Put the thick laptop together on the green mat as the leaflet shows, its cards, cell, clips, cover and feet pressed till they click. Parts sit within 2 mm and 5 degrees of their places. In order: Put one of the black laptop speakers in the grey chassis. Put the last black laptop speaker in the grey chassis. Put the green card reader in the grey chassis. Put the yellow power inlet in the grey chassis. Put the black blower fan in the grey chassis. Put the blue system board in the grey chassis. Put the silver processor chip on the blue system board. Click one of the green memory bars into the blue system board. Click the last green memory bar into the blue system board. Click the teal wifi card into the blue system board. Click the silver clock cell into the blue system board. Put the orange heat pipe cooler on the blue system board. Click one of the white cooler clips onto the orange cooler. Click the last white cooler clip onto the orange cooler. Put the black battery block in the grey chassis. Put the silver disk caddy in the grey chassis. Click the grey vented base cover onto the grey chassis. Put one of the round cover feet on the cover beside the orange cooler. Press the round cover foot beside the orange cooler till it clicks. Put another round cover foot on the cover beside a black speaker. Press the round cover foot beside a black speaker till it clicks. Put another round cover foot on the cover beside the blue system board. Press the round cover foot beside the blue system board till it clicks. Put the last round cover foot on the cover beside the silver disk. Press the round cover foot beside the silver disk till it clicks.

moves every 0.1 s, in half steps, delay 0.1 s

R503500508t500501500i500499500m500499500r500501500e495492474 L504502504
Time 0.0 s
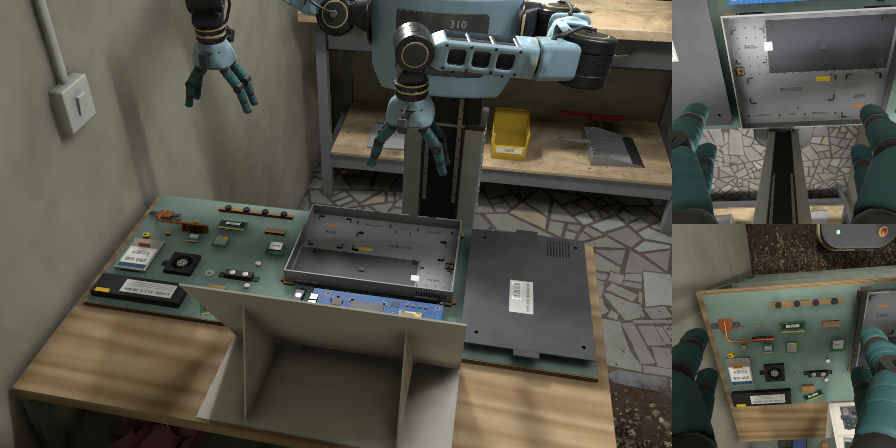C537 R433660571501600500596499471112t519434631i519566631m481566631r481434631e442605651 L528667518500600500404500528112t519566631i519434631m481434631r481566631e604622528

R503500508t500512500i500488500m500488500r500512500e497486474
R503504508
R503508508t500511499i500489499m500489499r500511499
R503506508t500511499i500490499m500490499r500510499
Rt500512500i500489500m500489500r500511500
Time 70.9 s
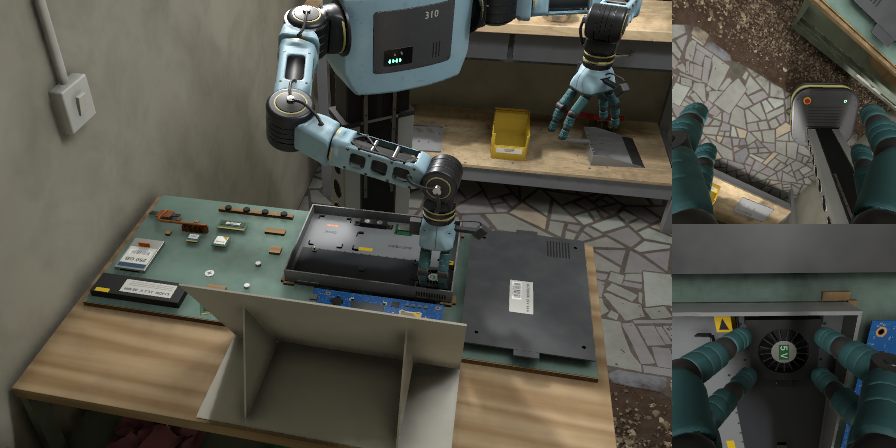C537 R540721499500600500477500403047t519468631i519531631m481531631r481469631e471651534 L626677566500600500407500464112t519566631i519434631m481434631r481566631e656632638

R496494502
R496480502
R494466501500498500500
R492456499500492500500
R481460492500478500500e510480495
R466474481500460500500
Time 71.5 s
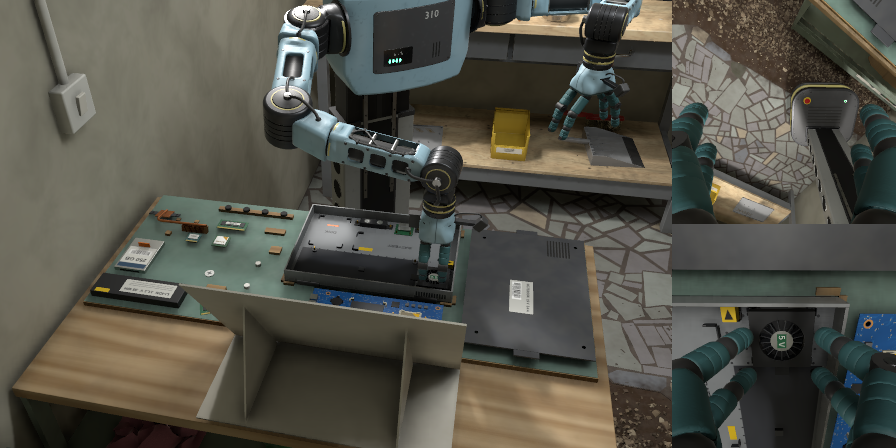C537 R540715499500600500479500402046t519469631i519531631m481531631r481469631e470649534 L626677566500600500407500464112t519566631i519434631m481434631r481566631e656632638

R453488473500444500500
R446498467502436500500
R442500466500432500500
R442502466500432500500
R442504468500432500500
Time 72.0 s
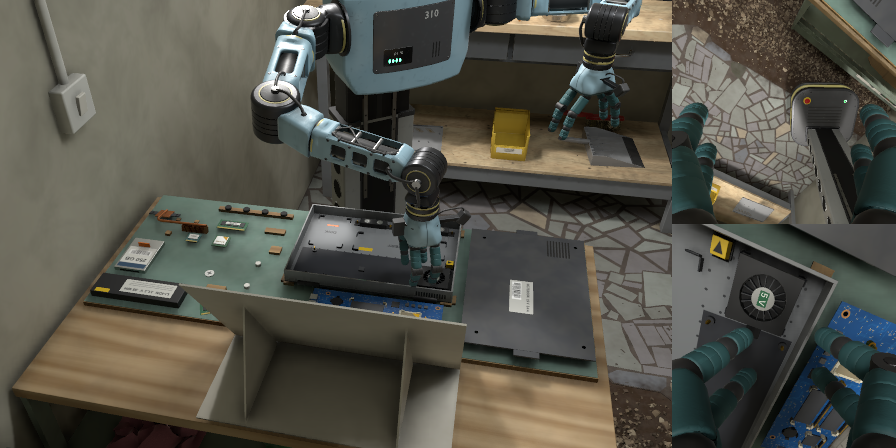C537 R530713492500600500521500402046t519469631i519531631m481531631r481469631e464646534 L626677565500600500407500464112t519566631i519434631m481434631r481566631e656632638

R444506467500432500500
R444506467500432500500
R444506467500432500500
R442506468498432502500e510498497
R444506467498432500500
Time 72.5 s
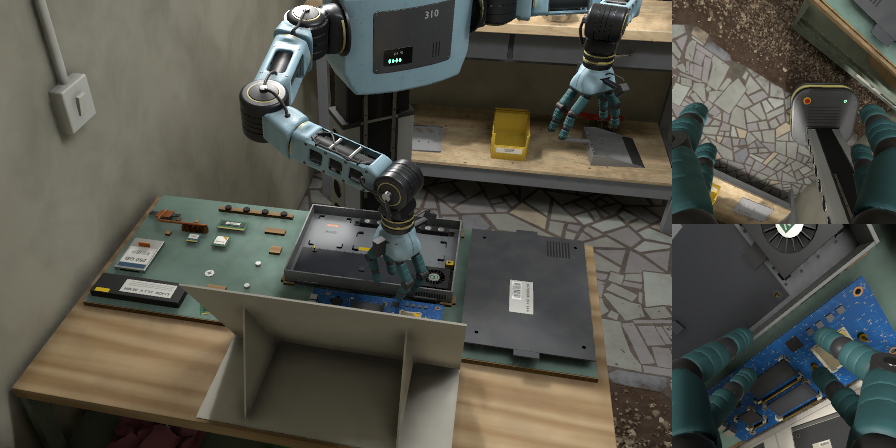C537 R519714485500600501565500424046t519469631i519531631m481531631r481469631e459646536 L626677566500600500407500464112t519566631i519434631m481434631r481566631e656632638

R442508466498432500500
R444510467500432500500
R447512471500436502500
R453512477500444500500
R466508483498460500500
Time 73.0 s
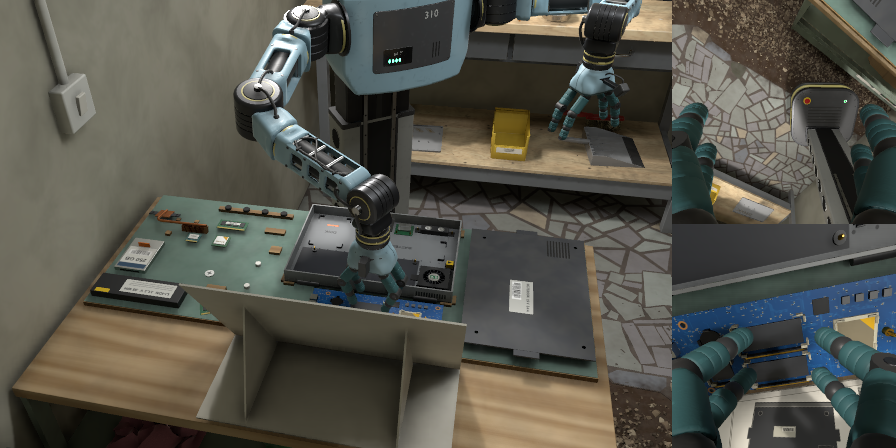C537 R507716477500600500593500464046t519469631i519531631m481531631r481469631e456646536 L626677565500600500407500464112t519566631i519434631m481434631r481566631e656632638

R479504492498478500500
hold
hold
hold
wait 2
R501500506
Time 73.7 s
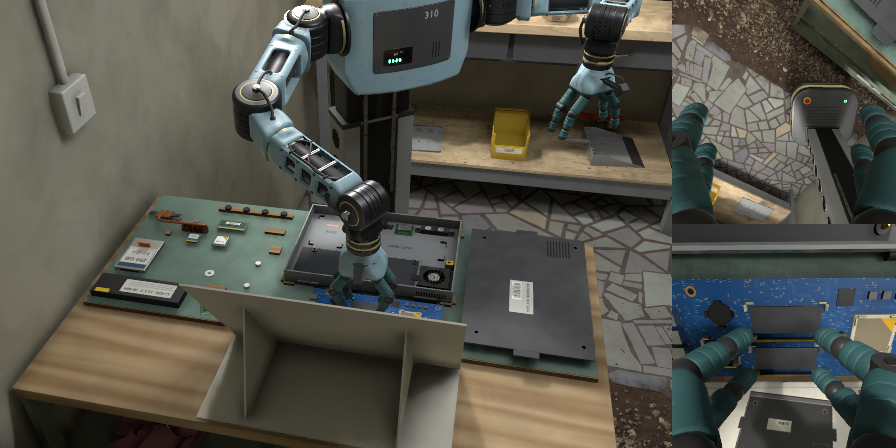C537 R504716475500600500597500477046t519469631i519531631m481531631r481469631e456646537 L626677565500600500407500464112t519566631i519434631m481434631r481566631e656632638

hold
hold
hold
R501510506
R501520506
R501526506
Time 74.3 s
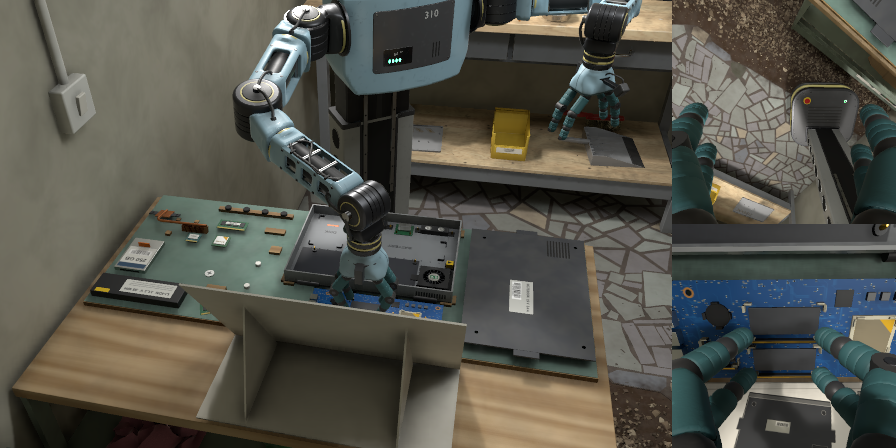C537 R505717475500600500597500477046t519469631i519531631m481531631r481469631e456646537 L626677566500600500407500464112t519566631i519434631m481434631r481566631e656632638

R499524506
R499520506
R499514506
R498508504
hold
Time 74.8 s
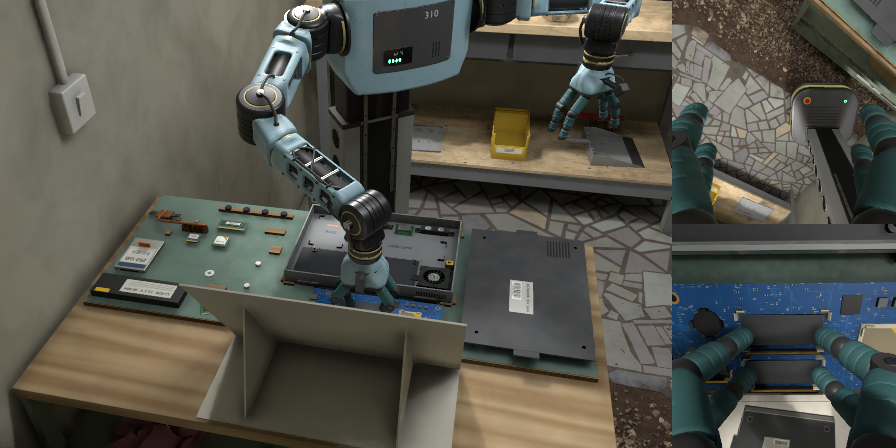C537 R505722475500600500597500477046t519469631i519531631m481531631r481469631e457648537 L626677565500600500407500464112t519566631i519434631m481434631r481566631e656632638

Rt500499500
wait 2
Rt500505500i500495500m500495500r500505500
hold
Rt500505500
R499502506t500503500
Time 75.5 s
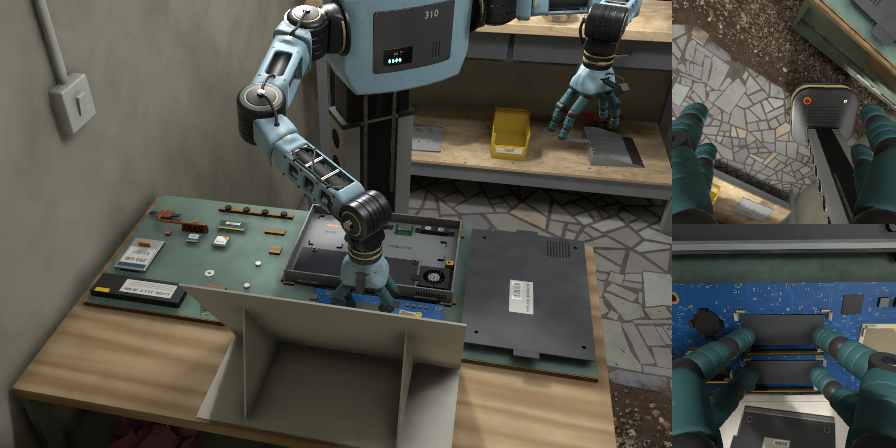C537 R505722475500600500597500477043t519471631i519529631m481529631r481470631e457648537 L626677566500600500407500464112t519566631i519434631m481434631r481566631e656632638

Rt500508498i500489498m500489498r500511498
Rt500513496i500481495m500481495r500518495
Rt500515496i500478494m500478494r500521494
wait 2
R498492504
R499478506
R497456510
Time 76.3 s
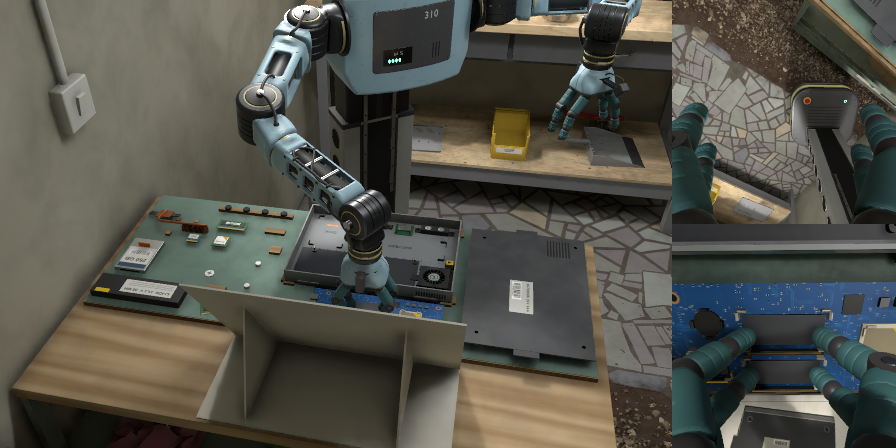C537 R505721475500600500597500477043t519471631i519529631m481529631r481471631e457648537 L626677565500600500407500464112t519566631i519434631m481434631r481566631e656632638

R494440521e502476496
R490442539
R486454560
R480470584
R476480603
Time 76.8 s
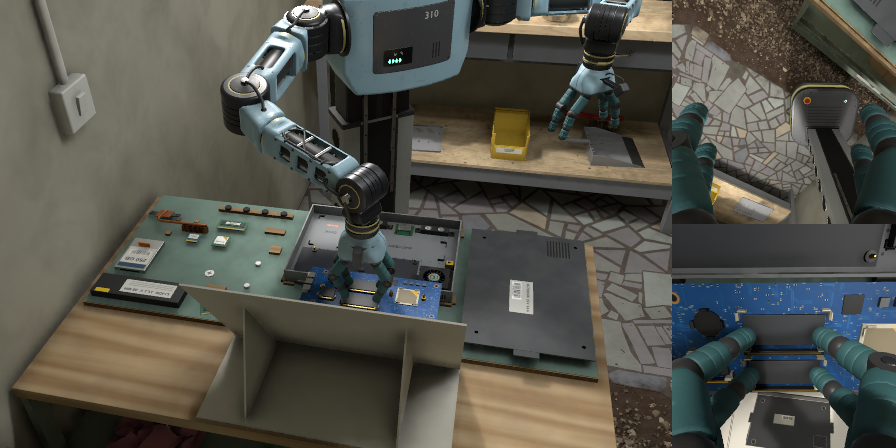C537 R504711481500600499597500477043t519471631i519530631m481529631r481471631e450643538 L626677566500600500407500464112t519566631i519434631m481434631r481566631e656632638

R473492613
R474500617
R476508605
R481512588
R486528560e493506507
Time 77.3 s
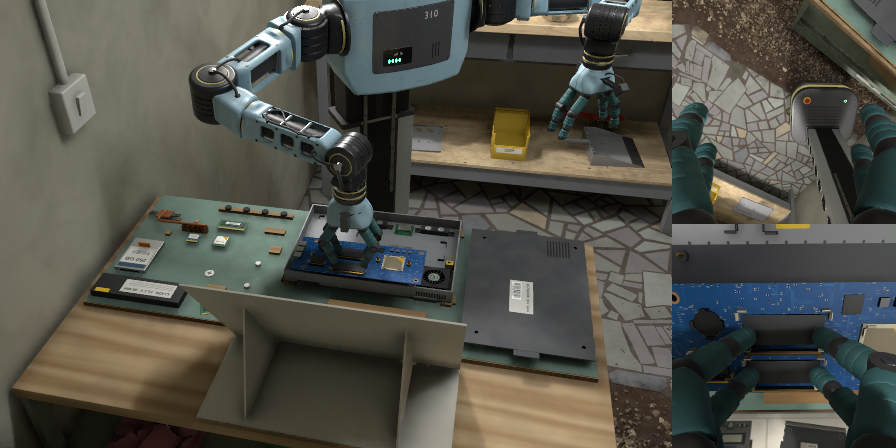C537 R499710503500600498597500477043t519471631i519529631m481529631r481471631e435642547 L626677566500600500407500464112t519566631i519434631m481434631r481566631e656632638

R492540537e504508498
R494546519e515510488
R497540510
R499526506
hold
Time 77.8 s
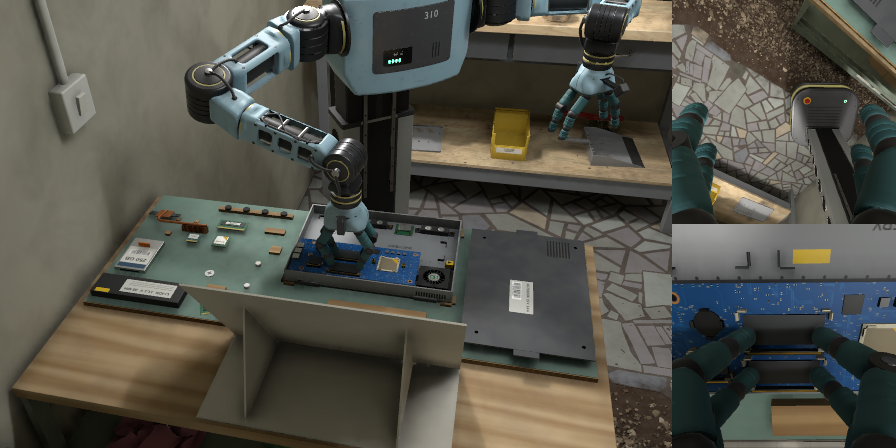C537 R497717509500600500597500477043t519471631i519530631m481529631r481471631e432643550 L626677565500600500407500464112t519566631i519434631m481434631r481566631e656632638

hold
hold
R498504504
R498510504
R498514504
R498514502
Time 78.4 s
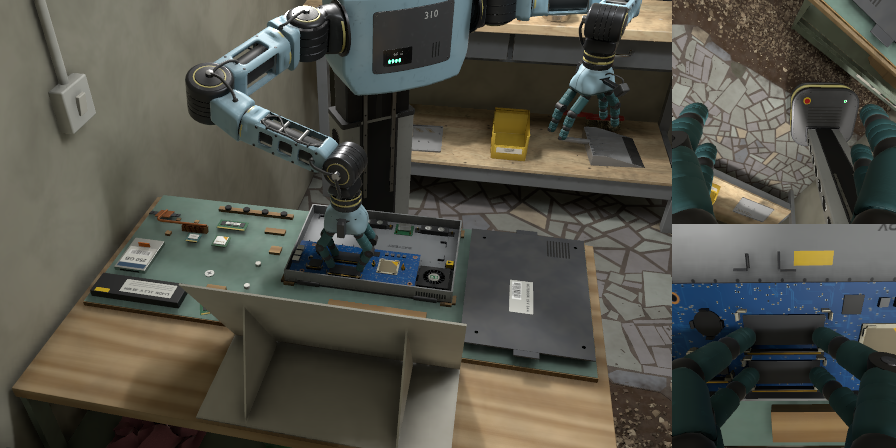C537 R497719509500600500597500477043t519471631i519530631m481529631r481471631e432644550 L626677565500600500407500464112t519566631i519434631m481434631r481566631e656632638

R498512502
R498510502
R498508504
hold
hold
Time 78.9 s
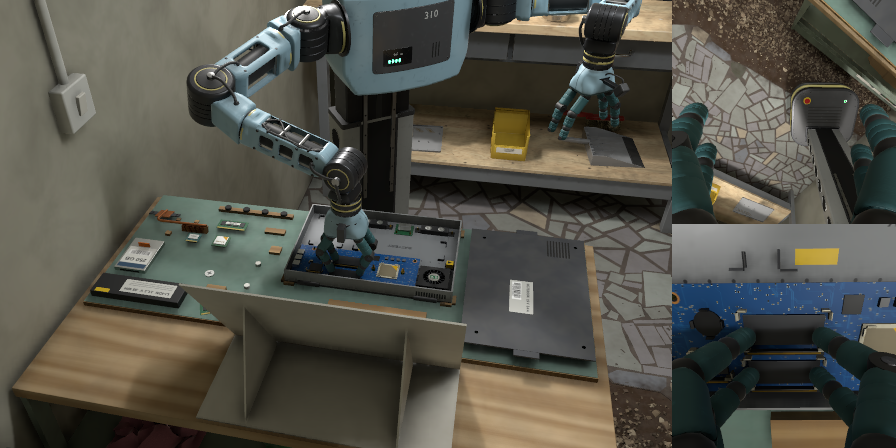C537 R497721509500600500597500477043t519471631i519530631m481529631r481471631e433644550 L626677566500600500407500464112t519566631i519434631m481434631r481566631e656632638

hold
Rt500513497i500480495m500480495r500519495
R498502504t500507498i500489497m500489497r500511497
Rt500501500i500498500m500498500r500502500
Rt500498500i500502500m500502500r500498500
R498498504
R498496502t500498500r500498500
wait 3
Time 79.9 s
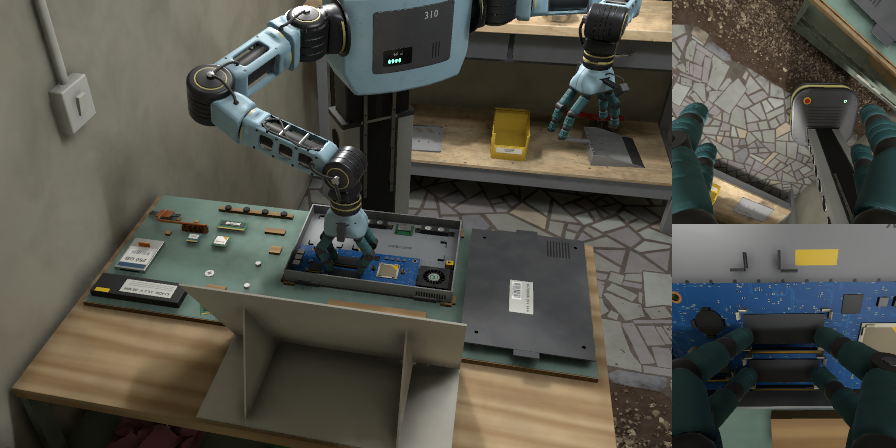C537 R497721509500600500597500477046t519469631i519531631m481531631r481469631e432644550 L626677565500600500407500464112t519566631i519434631m481434631r481566631e656632638

R494488505t500506500i500494500m500494500r500506500
R485476510t500512500i500488500m500488500r500512500
R458468518498500500500t500512500i500488500m500488500r500512500
R428470527496500500500t500503500i500497500m500497500r500503500
R397476537494500501500t500505499i500492498m500492498r500507498
R376480543494500503500t500504500i500495500m500495500r500505500
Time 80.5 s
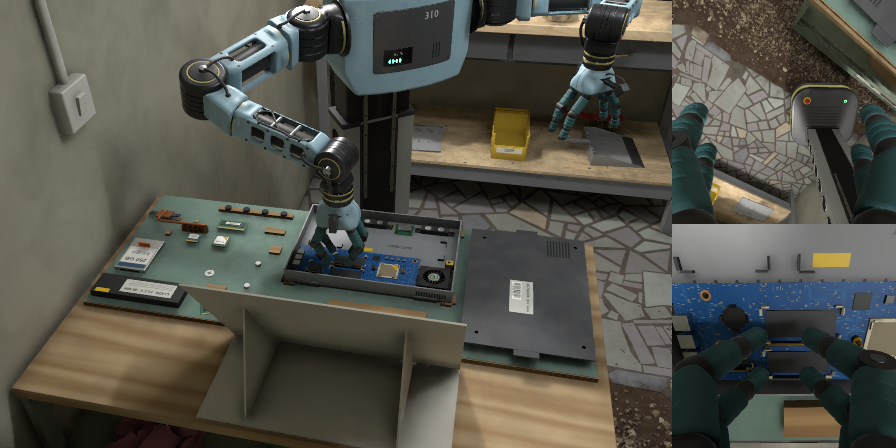C537 R492716511500600499597500477025t519480631i519521631m481521631r481479631e427642554 L626677565500600500407500464112t519566631i519434631m481434631r481566631e656632638

R366488546492500503500t500505498i500493498m500493498r500506498
R362494548492502503500t500502501i500498501m500499501r500502501
R362502548494502503500t500503499i500495499m500495499r500505499
R360506548494502503500t500498501i500502501m500501501r500498501
R362508548494500503500t500499501i500501501r500499501e476478597
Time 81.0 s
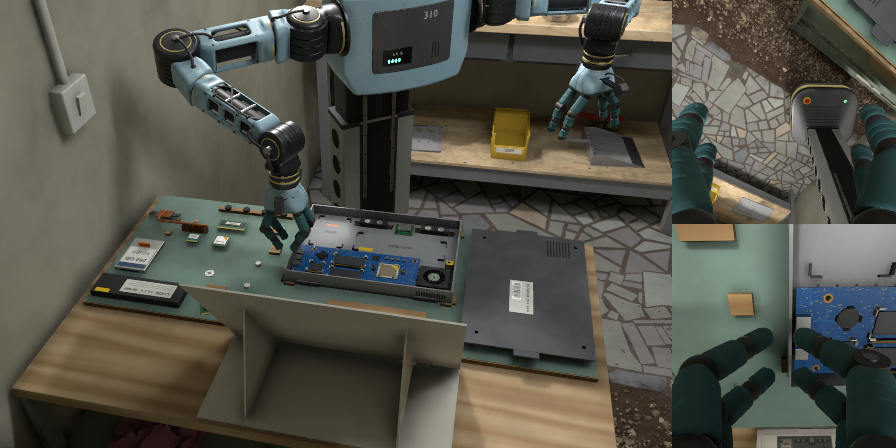C537 R465713520499600493597499476014t519485631i519514630m481515630r481485630e412636578 L626677566500600500407500464112t519566631i519434631m481434631r481566631e656632638

R362512548492500505500t500499501i500502501
R370514547492502505500
R380516544494502503500
R405514536496502502500
R430512525496500502500
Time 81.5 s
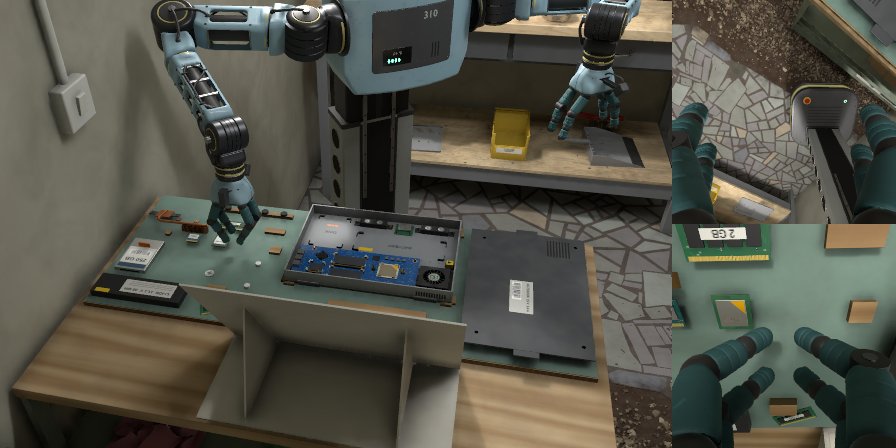C537 R437716529497599488597500476016t519484631i519516631m481516631r481484631e409629602 L626677566500600500407500464112t519566631i519434631m481434631r481566631e656632638

R461508514
hold
R494502505
hold
hold
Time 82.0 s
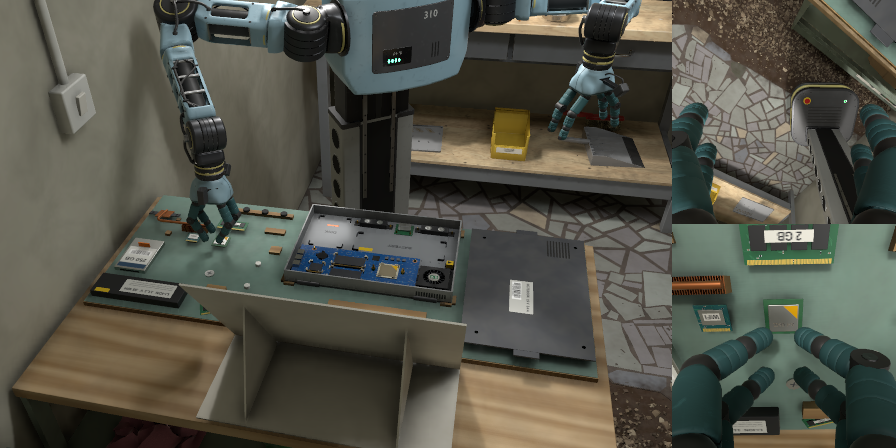C537 R428717532496599486597500476016t519484631i519516631m481516631r481484631e409627608 L626677565500600500407500464112t519566631i519434631m481434631r481566631e656632638

R500500504
R500506504
R503516506500498500500
R503522506
R503524506
R500520502
R500518502
